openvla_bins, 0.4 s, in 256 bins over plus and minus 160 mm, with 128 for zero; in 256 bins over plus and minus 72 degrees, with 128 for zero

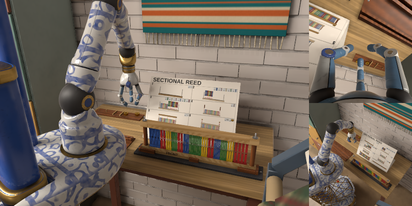R -112 -7 1290, 4 93 37, -89 -14 44, 40, tips 0 -28 147, 24 14 147, -24 14 147. Base. Camera 664, -3 -92 -39

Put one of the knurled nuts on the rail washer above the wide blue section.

130 134 205 128 126 128 71 128 128 128 128 128 128 128 128 128 128 128 128
